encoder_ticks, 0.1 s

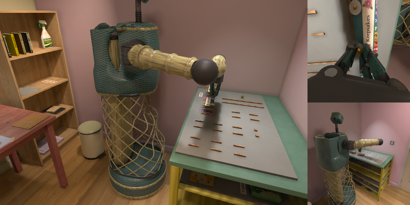R joints 91 38 83 120 -93 -84 -160, 604 -43 115, 0 0 -100, -89 46 0, 16. Torso joints 711. Base. Camera 470 -1342 632, -20 88 -43, 97 23 0
3078,2478,2992,3413,988,1094,226,16,711,0,0,2048

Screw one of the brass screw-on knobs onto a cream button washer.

3076,2476,2989,3413,984,1098,227,9,711,0,0,2048
